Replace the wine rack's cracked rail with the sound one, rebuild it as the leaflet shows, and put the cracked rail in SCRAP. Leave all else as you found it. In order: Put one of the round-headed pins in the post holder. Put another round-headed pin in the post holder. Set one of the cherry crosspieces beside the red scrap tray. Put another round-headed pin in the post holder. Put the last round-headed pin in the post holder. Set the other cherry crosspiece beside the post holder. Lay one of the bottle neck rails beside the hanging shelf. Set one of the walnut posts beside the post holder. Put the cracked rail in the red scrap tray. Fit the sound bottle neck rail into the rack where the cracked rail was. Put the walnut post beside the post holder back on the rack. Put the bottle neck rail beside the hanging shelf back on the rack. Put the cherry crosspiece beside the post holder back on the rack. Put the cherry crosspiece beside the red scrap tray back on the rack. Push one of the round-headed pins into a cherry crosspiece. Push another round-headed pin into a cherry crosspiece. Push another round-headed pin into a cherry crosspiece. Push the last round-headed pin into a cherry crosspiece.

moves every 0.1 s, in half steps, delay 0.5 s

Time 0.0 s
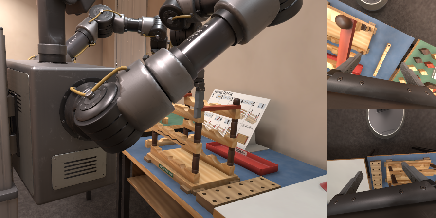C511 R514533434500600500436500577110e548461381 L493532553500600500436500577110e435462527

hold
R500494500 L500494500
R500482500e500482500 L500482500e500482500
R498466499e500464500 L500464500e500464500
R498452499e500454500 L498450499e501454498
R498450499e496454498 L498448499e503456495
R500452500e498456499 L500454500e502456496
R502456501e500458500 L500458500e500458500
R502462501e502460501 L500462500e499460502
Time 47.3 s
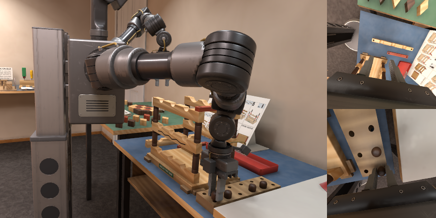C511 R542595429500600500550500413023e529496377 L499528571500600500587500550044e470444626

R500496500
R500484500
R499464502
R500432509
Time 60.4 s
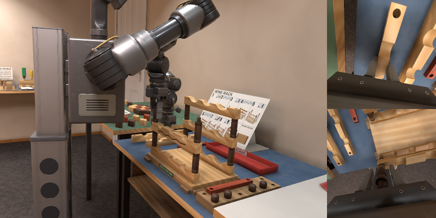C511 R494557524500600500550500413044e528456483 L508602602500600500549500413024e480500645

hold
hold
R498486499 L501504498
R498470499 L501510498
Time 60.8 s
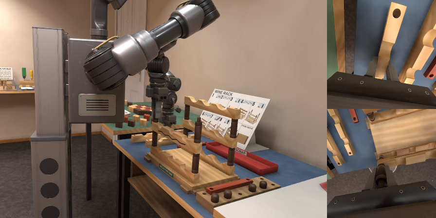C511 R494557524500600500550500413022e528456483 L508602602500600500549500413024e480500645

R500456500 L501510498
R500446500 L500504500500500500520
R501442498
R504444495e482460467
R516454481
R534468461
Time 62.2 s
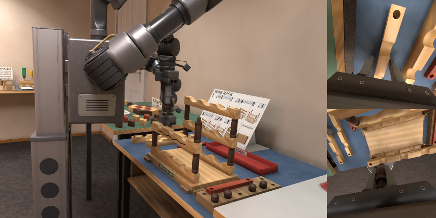C511 R505540511500600501550501413022e531445459 L508601602500600500550500413044e480500645

R582528408e502536402 L496452465499442502500
R582528410e496534405 L494454466499442502500
R579528411e492538413 L494452466500442500500
R579530411e491540421 L496452465500442500500e516454474
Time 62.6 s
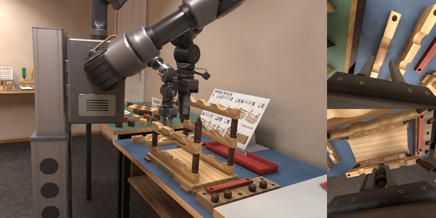C511 R522546492500600500550501413022e538452436 L508590600501600500561500420044e479493645

R575542414e493544435 L496454465499444502500
R573558419e497550446 L496452465499444502500
R563578430e503558460 L495454467499442502500
R556592442e509562471 L495454467500442500500
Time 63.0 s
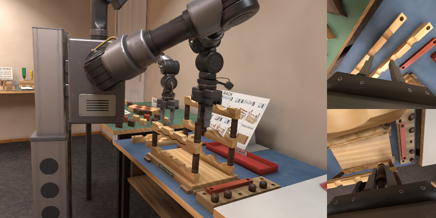C511 R539552472499600501550501413022e539460414 L507579592500600500587500451044e482486642

R543598454e512560484 L496452465500442500500
R533594467e513570486 L495454467499444502500
R519564482e509554491 L496460471499452502500
R506532496e504532495 L497468479500462500500
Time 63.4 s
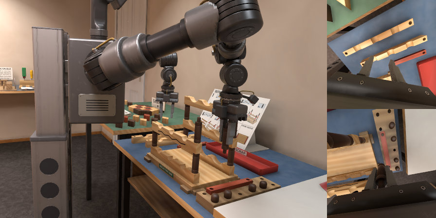C511 R555561453499600500550501413022e537470399 L506569585500600500600500491044e485476637

R502510505e503514499 L497482488500478500500
R500504504
hold
hold
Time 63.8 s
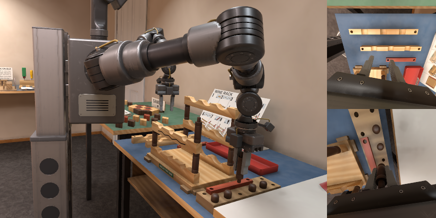C511 R564581443499600500550500413022e539484394 L505559578500600500594500533044e486467631

R500500500
hold
hold
hold
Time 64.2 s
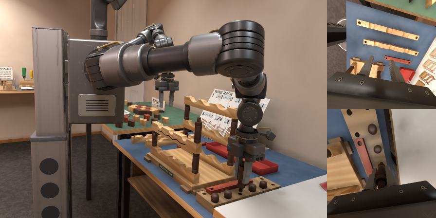C511 R565586442500600500550500413022e540489394 L505554575500600500587500550044e486463629

R498508499
R498516499
R498520499
R500518500
R500510500
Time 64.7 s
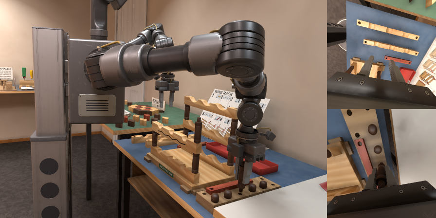C511 R565586442500600500550500413022e540489394 L505555575500600500587500550044e486463629

hold
hold
hold
R500500500
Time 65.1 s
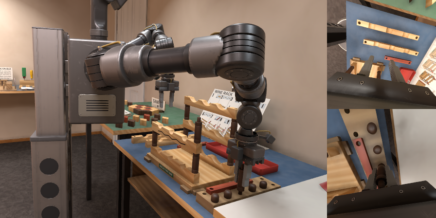C511 R565589442500600500550500413022e540490394 L505555575500600500587500550044e486463629

R500504500
R500508500
R500508500
R500506500
R500502500500500500522
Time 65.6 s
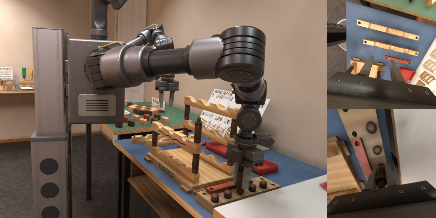C511 R565590442500600500550500413022e541491394 L505555575500600500587500550044e486463629

hold
hold
hold
hold
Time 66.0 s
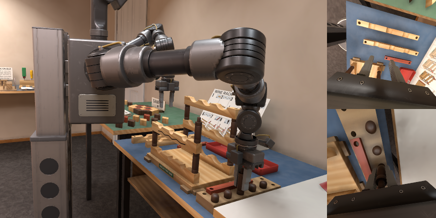C511 R565592442500600500550500413022e541492394 L505555575500600500587500550044e486463629

hold
R498494499
R498480499
R500464500
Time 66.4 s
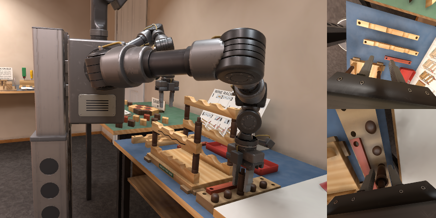C511 R565592442500600500550500413043e541492394 L505555575500600500587500550044e486463629

R500452500
R500446500
R499444502
R489432506
R471412515e482444496
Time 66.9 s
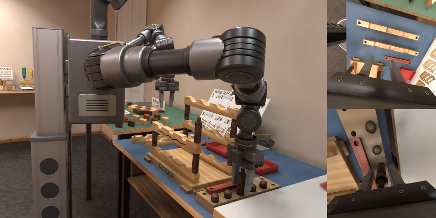C511 R565590442500600500550500413044e541491394 L505555575500600500587500550044e486463629

R451396526e477426502
R436392534e471410511
R428392537e467412513
R428394537e464412516
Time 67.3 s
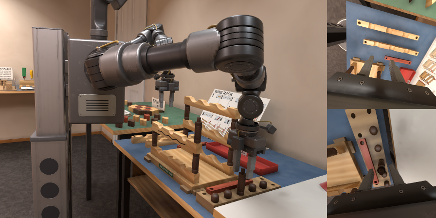C511 R565579442500600500550500413044e538485392 L505555575500600500587500550044e486463629

R429408535e459414521
R429430535e466430522
R430462536e481458522
R436496534e499478526
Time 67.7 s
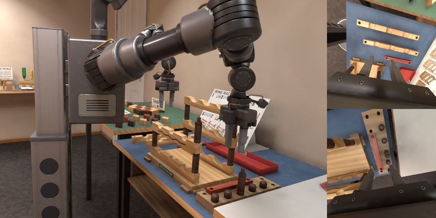C511 R556558447501600501550500413044e533471392 L505555575500600500587500550044e486463629

R453528525
R479548512
R494558504
R499562502
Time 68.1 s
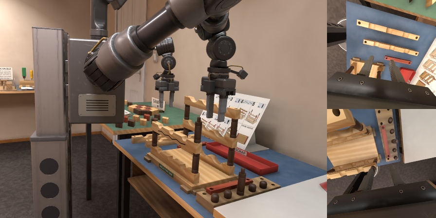C511 R540539454501600500550500413044e525453396 L505555575500600500587500550044e486463629

R500556500
R500548500
R498532499500500500460
R498516499500500500460
